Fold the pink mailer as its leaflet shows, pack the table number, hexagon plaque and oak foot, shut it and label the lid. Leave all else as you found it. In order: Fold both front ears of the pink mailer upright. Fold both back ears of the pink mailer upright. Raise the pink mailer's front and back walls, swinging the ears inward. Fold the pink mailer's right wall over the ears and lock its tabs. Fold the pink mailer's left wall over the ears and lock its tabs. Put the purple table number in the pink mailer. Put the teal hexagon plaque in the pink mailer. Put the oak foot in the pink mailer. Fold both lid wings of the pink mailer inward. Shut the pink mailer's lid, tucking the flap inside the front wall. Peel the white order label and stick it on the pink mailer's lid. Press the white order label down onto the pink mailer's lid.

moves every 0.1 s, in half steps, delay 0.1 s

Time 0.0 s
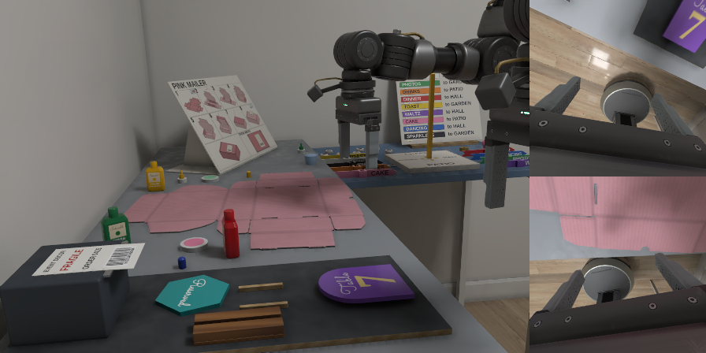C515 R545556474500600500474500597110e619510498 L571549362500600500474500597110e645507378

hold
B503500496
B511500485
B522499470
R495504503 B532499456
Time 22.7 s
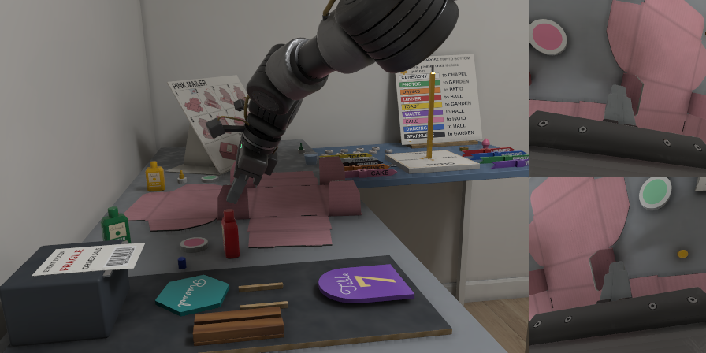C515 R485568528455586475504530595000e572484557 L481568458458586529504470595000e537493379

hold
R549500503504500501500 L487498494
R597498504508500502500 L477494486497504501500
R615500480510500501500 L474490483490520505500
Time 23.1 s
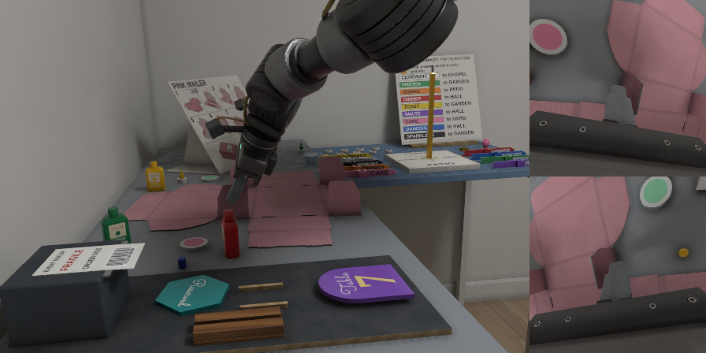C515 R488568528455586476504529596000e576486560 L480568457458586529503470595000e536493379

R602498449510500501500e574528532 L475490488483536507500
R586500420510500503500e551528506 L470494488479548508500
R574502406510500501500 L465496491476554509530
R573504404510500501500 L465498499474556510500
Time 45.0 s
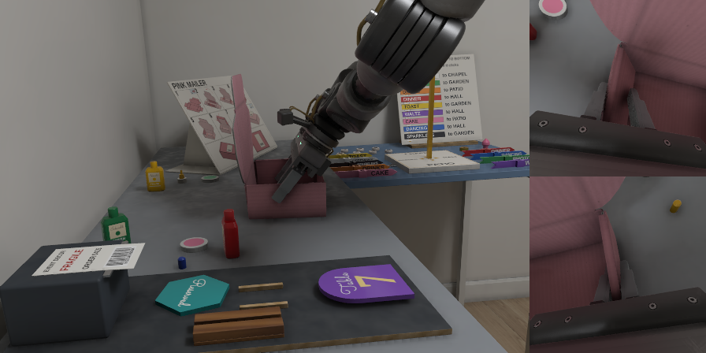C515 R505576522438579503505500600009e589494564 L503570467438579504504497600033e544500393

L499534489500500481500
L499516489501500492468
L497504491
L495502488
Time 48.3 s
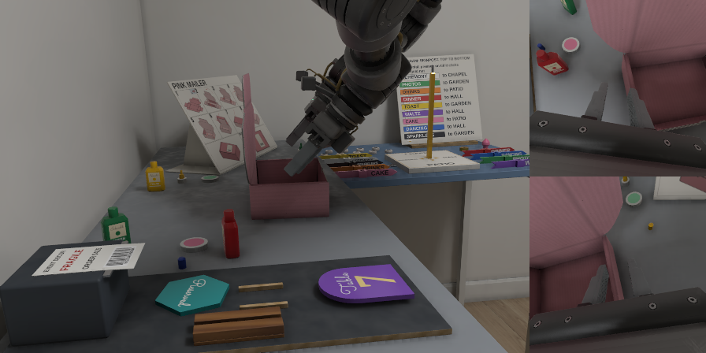C515 R513553527432573502508504600031e599486581 L510554454434573517542517589034e526481378

R503468543491508514500 L511478420456580507540e464406436
R503468543489508513500 L517478419456580505537e499436399
R504466541492508512500 L522476419460582502500e522448377
R502466539492508512500 L524472419462582500500e533446376
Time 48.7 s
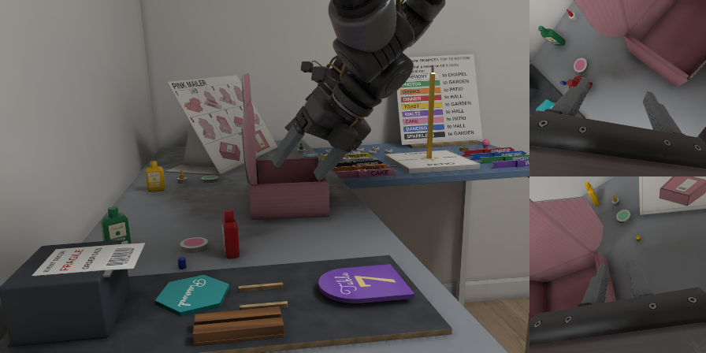C515 R513546537425567502513512598031e605482587 L513549437445578531581541541092e517460364

R500468538492510512500 L527470421462582500500e540448389
R501468542492510512500 L529470423465584499500e544450403
R502468545492508512500 L531470424466586495500e532440426
R503470543492508512500 L531468422466586493500e520436452
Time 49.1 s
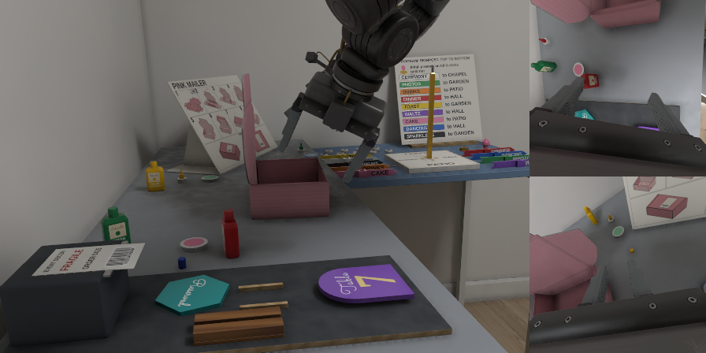C515 R513539544421561503518518597031e611478592 L518544421463586535588545483100e525448339

R502468540492508512500 L530468419468584490500e516444463
R502468540492508512500 L532468414467584485500e505442478
R502468540492508512500 L533466410468582481500e494442500
R501468542492508512500 L534464406466580476500e484448510
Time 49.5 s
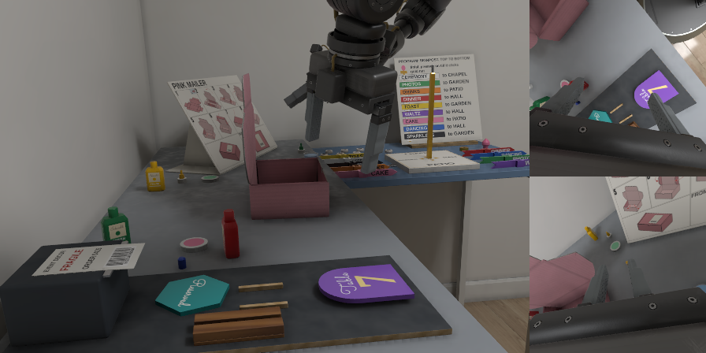C515 R514532553416554504521526594031e617474597 L525537404490595529559529425100e529436330

R502472539493508510500 L532466412464572474500e481474519
R501482523494506506500 L520478445476546484500e484490518
R499492508 L505492478
L499500496496502499500
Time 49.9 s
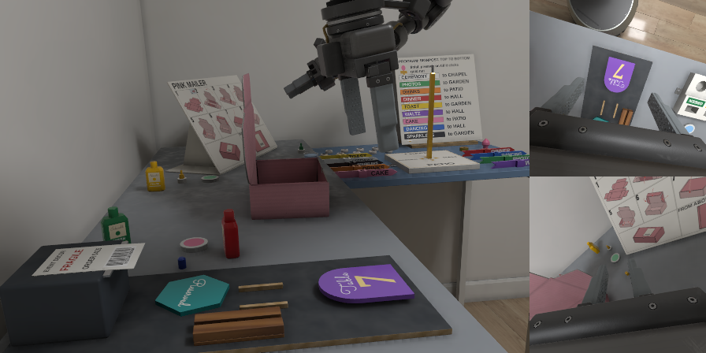C515 R514525562412547506525534591031e621471599 L533529385516599503509501400100e527429332

hold
hold
hold
hold
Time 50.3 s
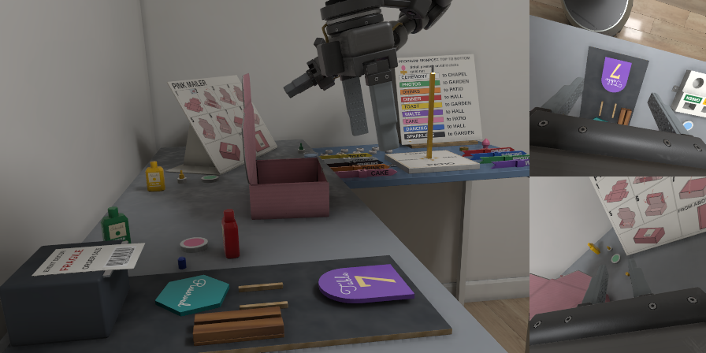C515 R514525561412547506525534591031e621471599 L533529385517599501508500400100e526428333

hold
L503502499
hold
L501500498
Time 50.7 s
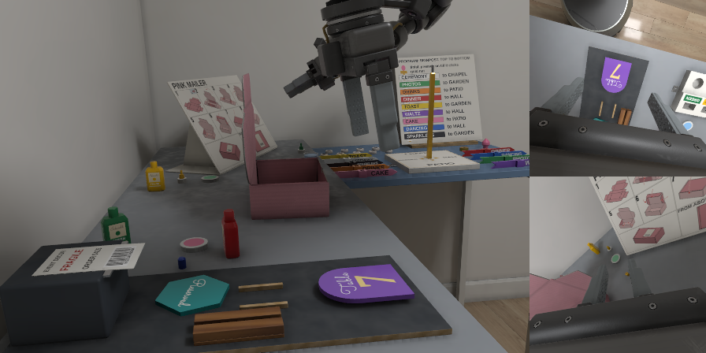C515 R514525562412547506525534591031e621471599 L533529385517599501509500400100e526428333

hold
hold
R500504500 L500504500
R500516500e500516500 L500516500e500516500
R500532500e500534500 L500532500e500532500
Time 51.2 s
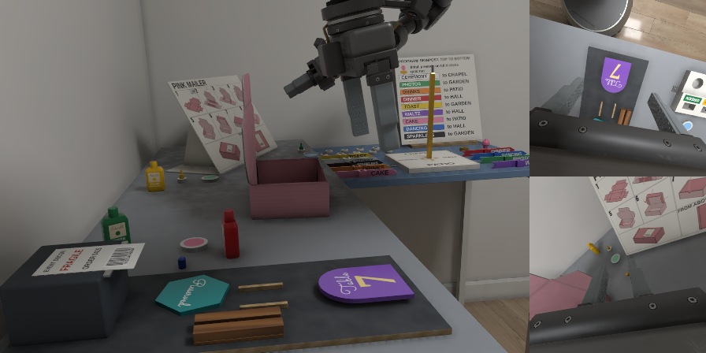C515 R514525562412547506525534591031e621471599 L533529385517599501509500400100e527429333

R500546500e500544500 L500544500e500544500
R500554500e499550496 L499552502e499550502
R500550500e499548496 L499552502e499548502
R500540500e500542500 L500542500e500540500
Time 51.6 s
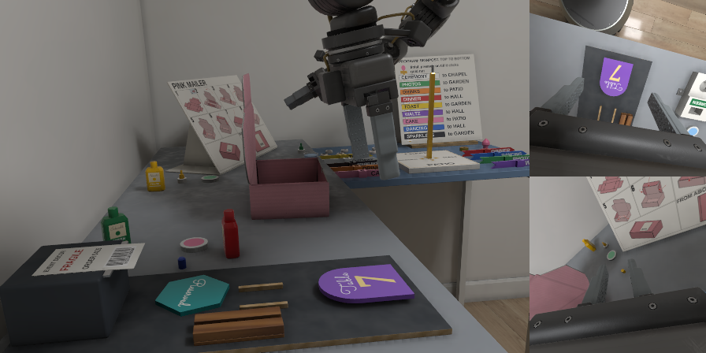C515 R514533562412547506525534591031e621480599 L533537385517599501509500400100e526438333

R500540500e500540500 L501538498e501540498
R501540498e500540500 L502538501e501540498
R500538500e500538500 L500538500e500538500
R500528500e501534504 L500530500e501532498
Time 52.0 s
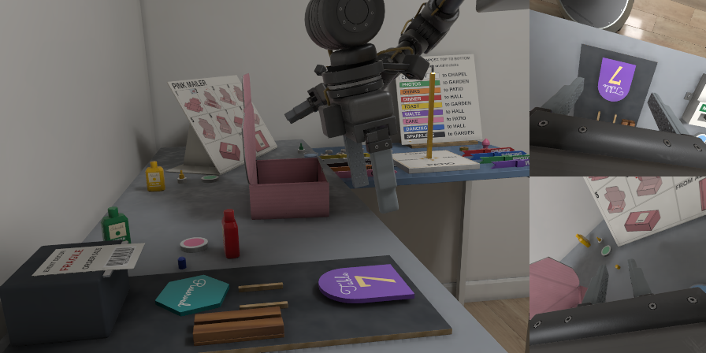C515 R514543562412547506525534591031e621489599 L533547385517599501509500400100e526447333

R500514500e501520504 L500514500e501518496
hold
hold
hold
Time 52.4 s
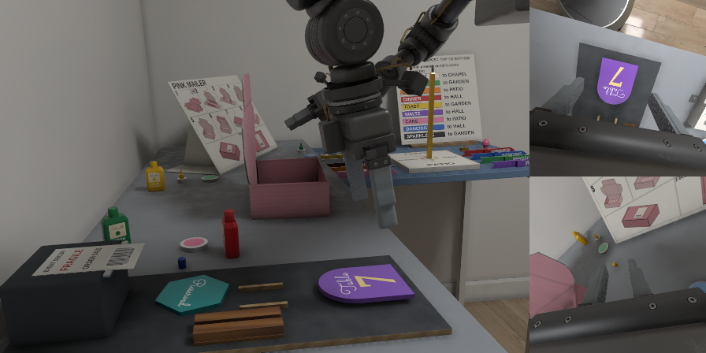C515 R514548562412547506525534591031e621494599 L533551385517599501509500400100e527451332

hold
L500538500
L503574499
L503590499
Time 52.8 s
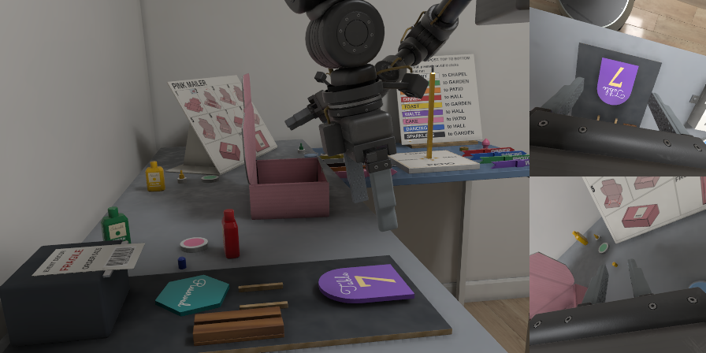C515 R514548562412547506525534591031e621494599 L533554385517599501509500400100e526453333

R500500500 L500584500
L500566500
L500546500502500501500
L500528500
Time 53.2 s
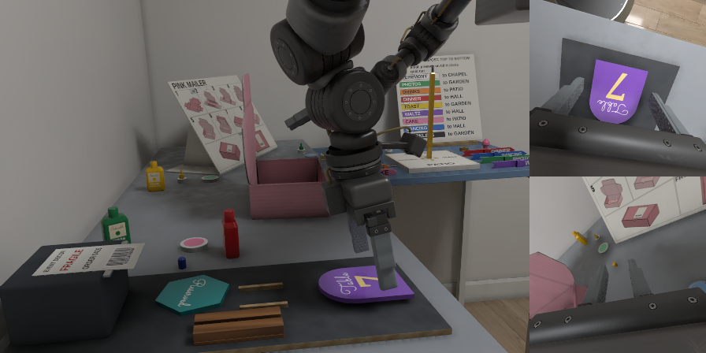C515 R514548562412547506525534591031e621494599 L533572385517598501509500400100e525464337

L500514500
L500506500e496500505
hold
hold
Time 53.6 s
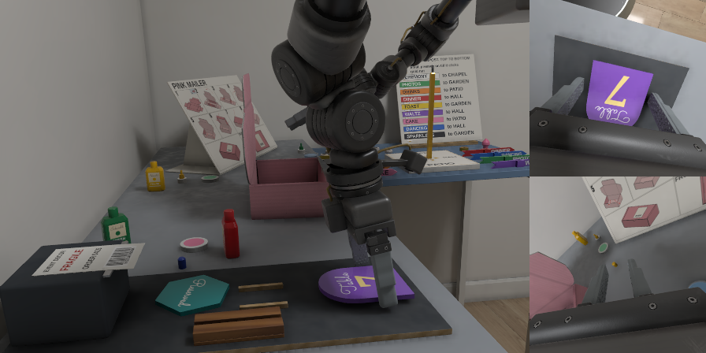C515 R514548562412547506525534591031e621494599 L533576384517598502509500400100e525466338

L502500501500500500496
hold
hold
hold
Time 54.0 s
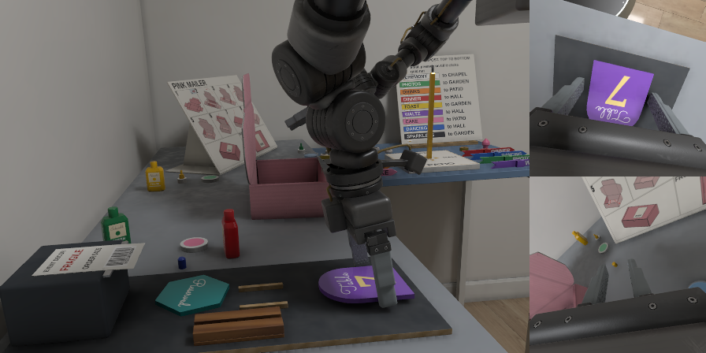C515 R514548562412547506525534591031e621494599 L533576385517598502509500400096e525466338

L500498500500500500496
hold
L500500500500500500496
hold
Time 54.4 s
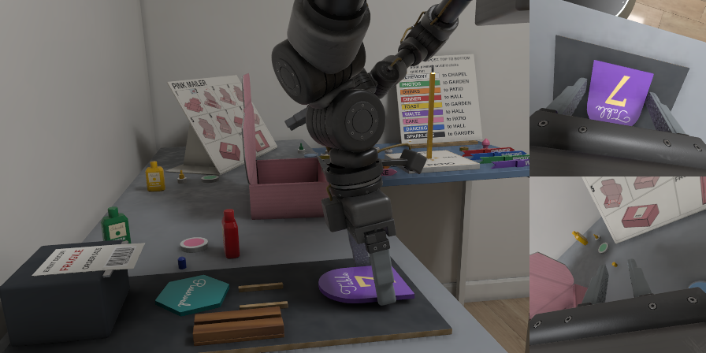C515 R514548562412547506525534591031e621494599 L533576385517598502509500400088e525466338

L500500500500500500496
hold
L500500500500500500496
hold
L500500500500500500496
hold
L501500498500500500505
hold
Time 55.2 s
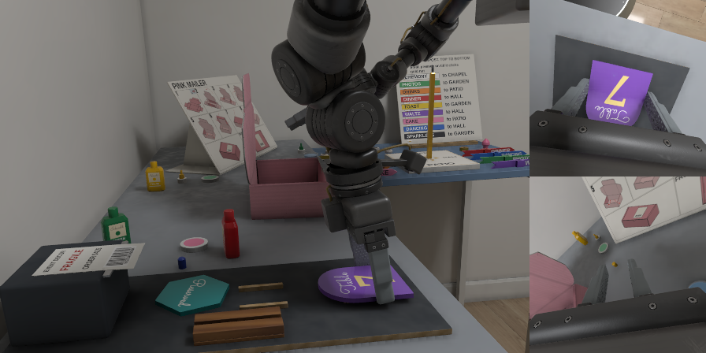C515 R514548562412547506525534591031e621494599 L533576385517598502509500400084e525466338

L500498500
L500484500
L500466500
L500440500
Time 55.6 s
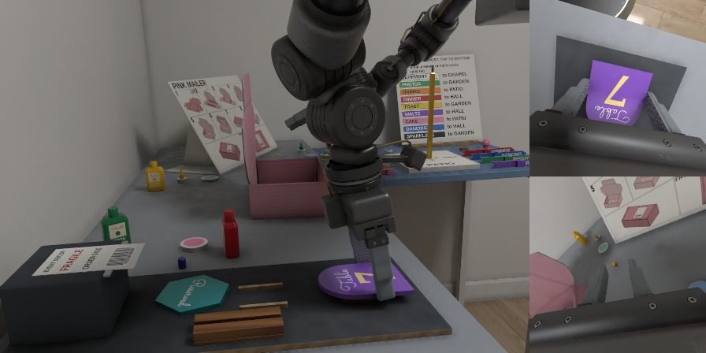C515 R514548562412547506525534591031e621494599 L533574384517598502509500400084e525465338

L502416501
L502406501
L500410500e504444487
L500444500
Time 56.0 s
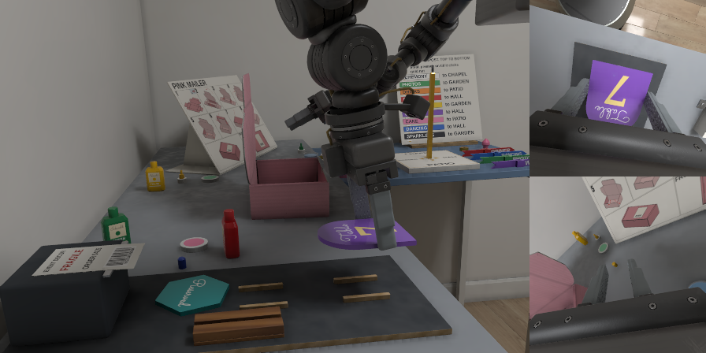C515 R514548562412547506525534591031e621494599 L533556384517599502509501400084e527456333

hold
L500500500
hold
L499500508498496499500
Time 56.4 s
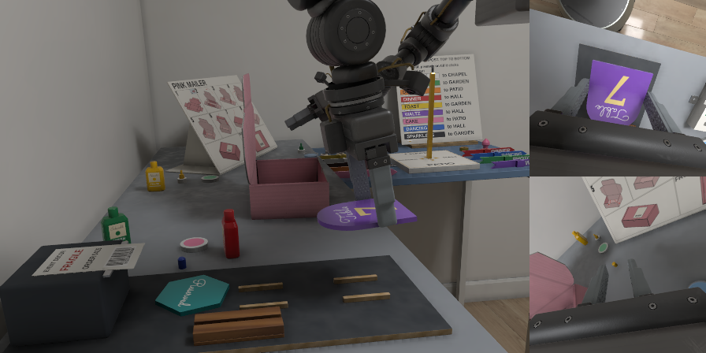C515 R514548562412547506525534591031e621494599 L533552384517598502509500400084e527451332

L497498549492472506500
L495496595486446510500
L493496620486434512500
L492496623488432513500e432506640
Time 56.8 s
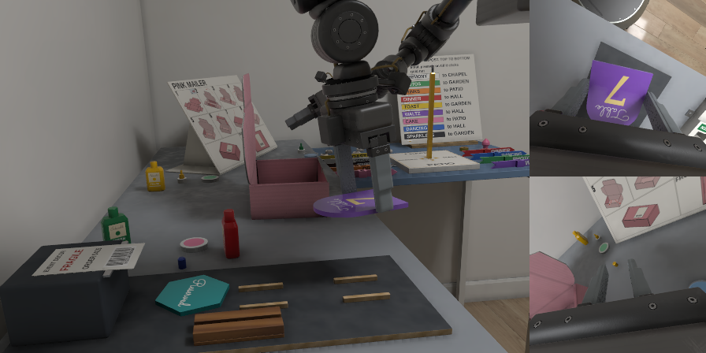C515 R514548561412547507525534591031e621494599 L532551398512599499535495407084e519452343

L491498619493430515500e449504641
L490498617497428516500
L484500617500428515500
L477502619502428513500
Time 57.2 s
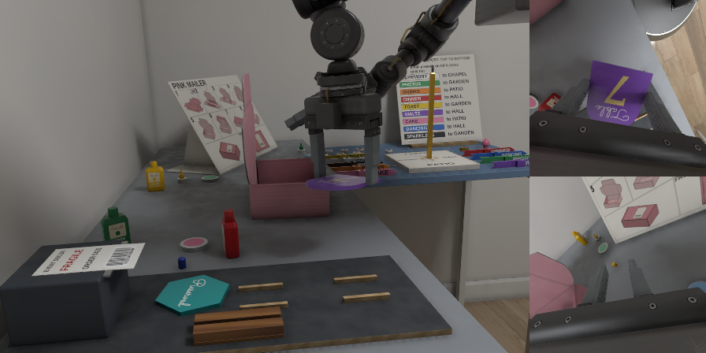C515 R514548562412547506525534591031e621494599 L529551424502600498578497437084e507454373

L472504619505426512500
L471504617507426511500
L472504615510428509500e508510595
L470506614512426510500e513514592
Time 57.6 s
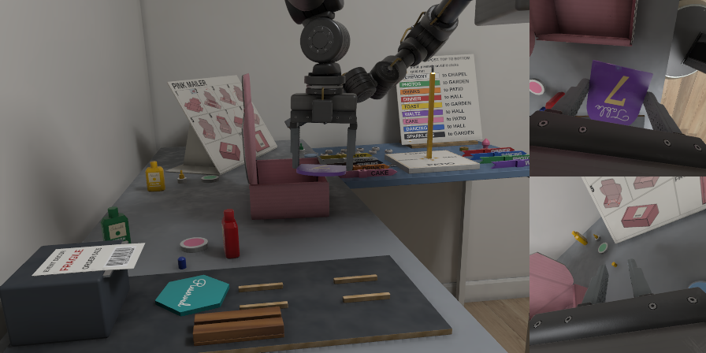C515 R514548562412547506525534591031e621494599 L524552447495600499598504480084e505457397

L469506618513424506500e518516590
L469504616513426504500
L469504616516426503500
L469504618516426501500
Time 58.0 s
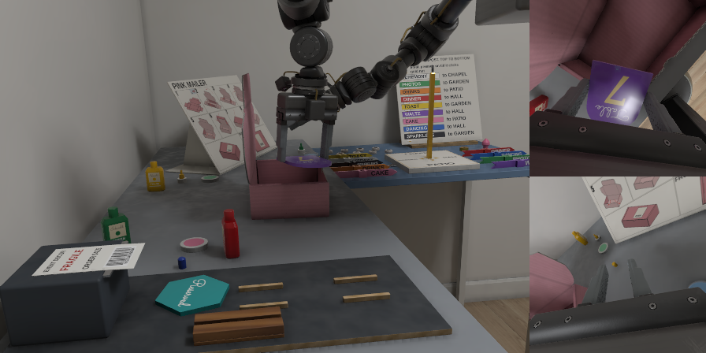C515 R514548562412547506525534591031e621494599 L516553476489599504590508542084e509460417

L469504616517426499500
L472504609517430499500
L483504566512456502500
L493500523506484502500
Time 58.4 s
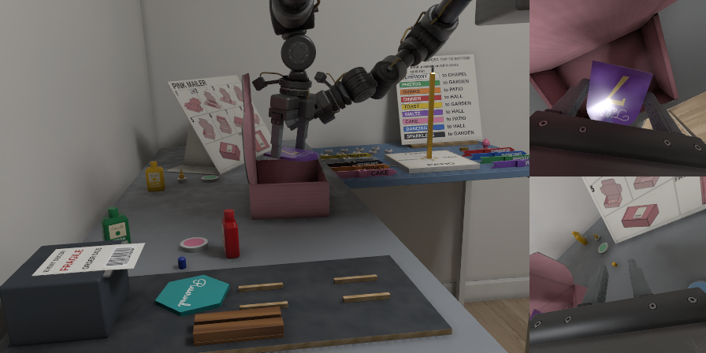C515 R514548562412547506525534591031e621494599 L511554497487599509561501580084e516466435

hold
hold
L499500497500500500500
hold
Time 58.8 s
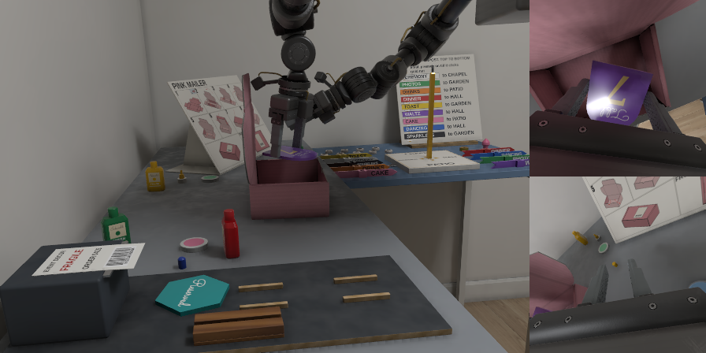C515 R514548561412547506525534591031e621494599 L510554500485598510555500584084e517466436

L496524501500498500500
L487564496500494500500e513534511
L485588495
L492586498
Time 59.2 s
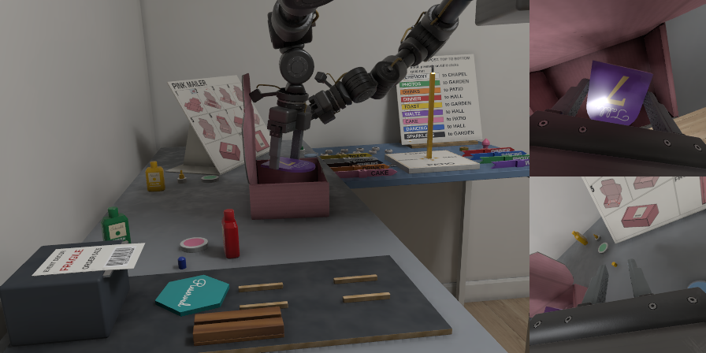C515 R514548562412547506525534591031e621494599 L509561500485598509553500585084e519470437

L498572499
L500550500
L500532500
L502518501
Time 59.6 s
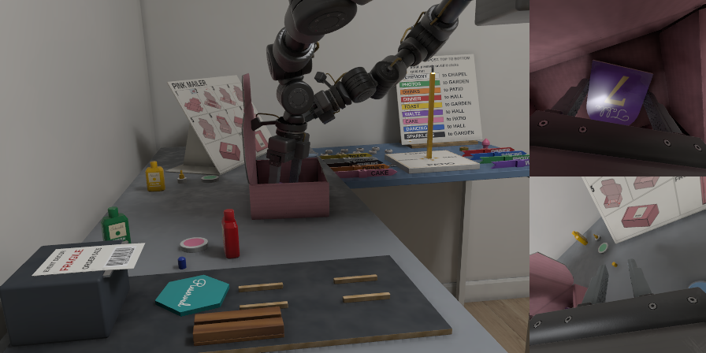C515 R514548562412547506525534591031e621494599 L508577500485598509552500585084e524480439

L500508500500498500510
L501506498
hold
L500500500
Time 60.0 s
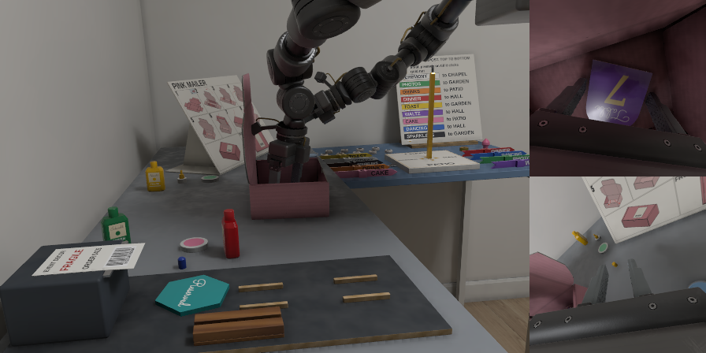C515 R514548562412547506525534591031e621494599 L508579500485599509552500586095e525481440

hold
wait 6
L499498497
hold
hold
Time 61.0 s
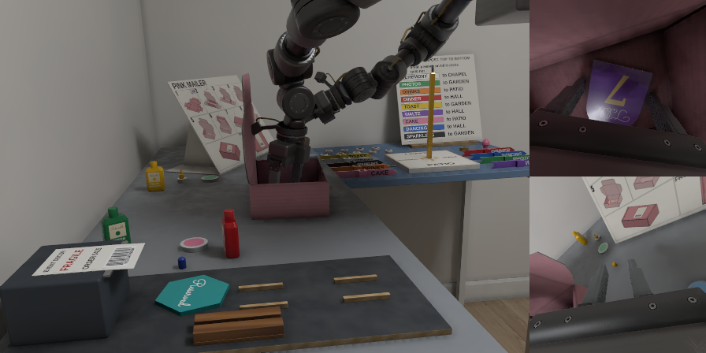C515 R514548562412547506525534591031e621494599 L507579499485598509552500586095e525481440

L502500501
L502494501
L502456501
L500420500e469444484
L503418499
